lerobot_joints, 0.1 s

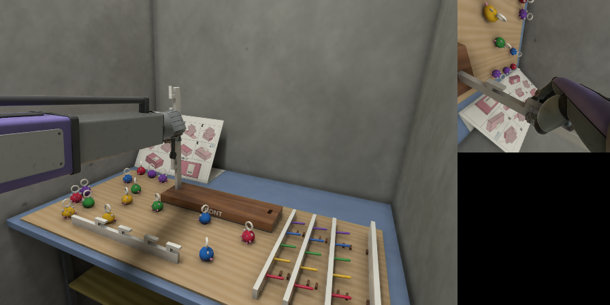R joints -9 84 238 63 -38 -150, 923 234 245, 92 8 -39, -11 99 -6, 5, tips 15 37 122, 28 58 122, 6 57 123, -8 29 65, -17 31 57. Torso joints 695. Base. Camera 145 -411 515, 84 45 -30, 49 -87 4
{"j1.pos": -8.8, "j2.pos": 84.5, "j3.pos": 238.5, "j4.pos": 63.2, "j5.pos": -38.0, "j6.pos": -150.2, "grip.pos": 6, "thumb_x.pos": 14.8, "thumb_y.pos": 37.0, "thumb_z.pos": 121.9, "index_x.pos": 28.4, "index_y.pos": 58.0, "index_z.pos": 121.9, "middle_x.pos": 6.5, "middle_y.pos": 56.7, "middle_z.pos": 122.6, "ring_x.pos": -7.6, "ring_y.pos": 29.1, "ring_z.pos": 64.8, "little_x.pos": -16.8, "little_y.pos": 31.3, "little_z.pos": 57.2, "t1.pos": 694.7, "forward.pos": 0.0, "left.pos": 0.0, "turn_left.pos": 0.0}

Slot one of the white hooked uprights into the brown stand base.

{"j1.pos": -8.8, "j2.pos": 83.8, "j3.pos": 239.4, "j4.pos": 63.6, "j5.pos": -37.8, "j6.pos": -151.0, "grip.pos": 0, "thumb_x.pos": 21.9, "thumb_y.pos": 81.0, "thumb_z.pos": 91.9, "index_x.pos": 20.3, "index_y.pos": 38.5, "index_z.pos": 114.3, "middle_x.pos": 4.2, "middle_y.pos": 32.6, "middle_z.pos": 107.6, "ring_x.pos": -7.8, "ring_y.pos": 29.2, "ring_z.pos": 63.2, "little_x.pos": -16.0, "little_y.pos": 31.4, "little_z.pos": 58.2, "t1.pos": 694.5, "forward.pos": 0.0, "left.pos": 0.0, "turn_left.pos": 0.0}
